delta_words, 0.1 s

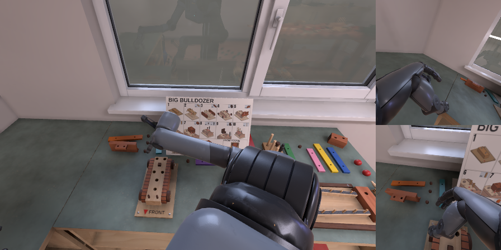R -165 607 527, -53 82 -23, 19 38 91, 56, tips 17 12 124, 27 84 125, 6 87 125, -13 40 66. L -553 593 148, 57 46 68, 71 15 -69, 35, tips 17 -11 123, 27 -81 125, 6 -44 75, -13 -41 67. Base. Head -58 42. Camera 728, 0 67 74, 100 0 0

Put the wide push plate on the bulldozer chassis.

R left 40 up 1 away 15 tipaway 4 ccw 3 tipright 7 open 2t500497500i501500500m500498500r500500501 L right 0 tipaway 0 open 1t500501500i500500500m500500500r500500500 B500500500
